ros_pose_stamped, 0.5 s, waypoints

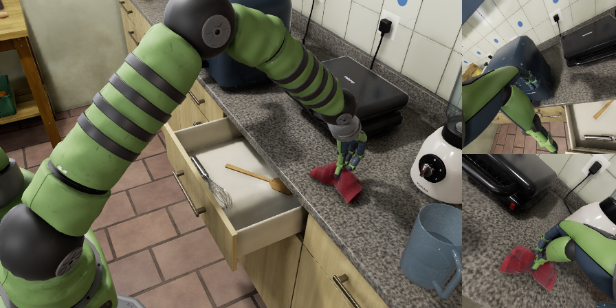R 726 -378 204, -10 2 -99, 98 -17 -10, 6, tips 14 32 147, 22 52 143, 6 53 143. L 699 131 418, 0 0 -100, -100 0 0, 118, tips 15 27 141, 23 -110 144, 6 -110 144. Camera -8 -707 893, 55 54 -64, 70 -71 0
right_pose: {position: {x: 0.7256, y: -0.3785, z: 0.2040}, orientation: {x: -0.765, y: -0.642, z: 0.033, w: 0.038}}
right_gripper: {position: 0.0056}
right_thumb: {thumb_x: 0.0144, thumb_y: 0.0318, thumb_z: 0.1468}
right_index: {index_x: 0.0220, index_y: 0.0517, index_z: 0.1426}
right_middle: {middle_x: 0.0059, middle_y: 0.0532, middle_z: 0.1428}
left_pose: {position: {x: 0.6992, y: 0.1306, z: 0.4176}, orientation: {x: 0.707, y: -0.707, z: -0.001, w: 0.001}}
left_gripper: {position: 0.1181}
left_thumb: {thumb_x: 0.0151, thumb_y: 0.0275, thumb_z: 0.1409}
left_index: {index_x: 0.0232, index_y: -0.1102, index_z: 0.1438}
left_middle: {middle_x: 0.0061, middle_y: -0.1103, middle_z: 0.1437}

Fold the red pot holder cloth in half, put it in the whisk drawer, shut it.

right_pose: {position: {x: 0.7170, y: -0.3639, z: 0.2406}, orientation: {x: -0.766, y: -0.642, z: 0.020, w: 0.023}}
right_gripper: {position: 0.0000}
right_thumb: {thumb_x: 0.0155, thumb_y: 0.0426, thumb_z: 0.1455}
right_index: {index_x: 0.0218, index_y: 0.0462, index_z: 0.1405}
right_middle: {middle_x: 0.0059, middle_y: 0.0497, middle_z: 0.1417}
left_pose: {position: {x: 0.6987, y: 0.1308, z: 0.4174}, orientation: {x: 0.707, y: -0.707, z: -0.001, w: 0.000}}
